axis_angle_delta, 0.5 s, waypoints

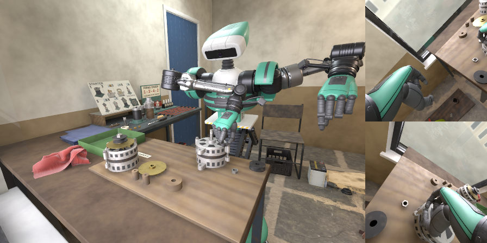R 408 135 98, -2 1 -100, 96 -27 -2, 1, tips 18 35 106, 19 57 108, 7 45 62, -10 43 56, -22 42 51. L 399 416 221, 0 1 -100, -98 21 0, 19, tips 15 -23 124, 15 -71 125, 6 -44 74, -10 -40 66, -21 -39 60. Base. Camera 1018 360 371, -79 -56 -25, -57 82 -5

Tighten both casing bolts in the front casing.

right position: 0.0 0.0 0.0; rotation: -0.81 0.28 -0.52 0.1; gripper: 0.8; thumb: 0.0 -0.5 0.0; index: -0.1 0.6 0.0; middle: 0.0 -0.1 0.2; ring: 0.0 -0.1 0.2; little: 0.1 -0.1 0.1
left gripper: 1.9; thumb: 0.0 0.0 0.0; index: 0.0 0.0 0.0; middle: 0.0 0.0 0.0; ring: 0.0 0.0 -0.1; little: 0.0 0.0 0.0
base: 0.0 0.0 0.0
